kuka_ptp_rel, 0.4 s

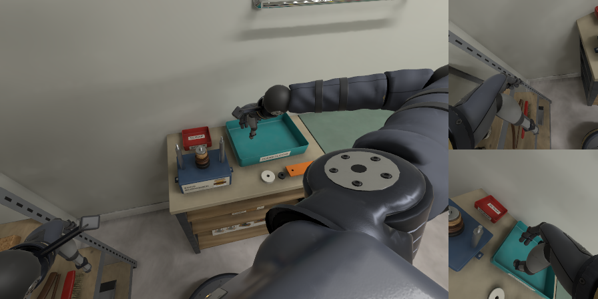R joints 63 99 -83 126 45 -53 69, 411 -453 200, -1 0 -100, 92 -38 -1, 42, tips 14 18 125, 24 75 125, 7 75 125, -10 40 66, -21 39 59. L joints 32 33 -49 137 18 -107 60, 420 120 201, 0 0 -100, -100 0 0, 96, tips 15 12 123, 21 -106 124, 4 -106 125, -13 -107 122, -28 -104 102. Torso joints 779. Base. Head -43 50. Camera 106 -53 685, 47 -44 -77, -68 -73 0

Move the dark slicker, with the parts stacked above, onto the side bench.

R: PTP_REL {A1 4.05, A2 -12.50, A3 7.34, A4 0.87, A5 3.89, A6 -15.29, A7 0.43}
R: GRIP(42.4)
